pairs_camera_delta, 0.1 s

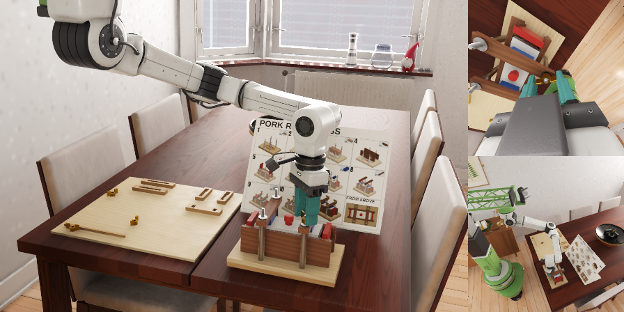R 168 138 1191, -2 94 33, 36 32 -88, 41. Base. Camera 694, 2 -94 -33

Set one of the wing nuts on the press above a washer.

position x=+0 y=+1 z=+1 rotation rx=-0.3 ry=+16.1 rz=+5.7 grip=-10 | base forward=+0 left=+0 turn_left=+0.0
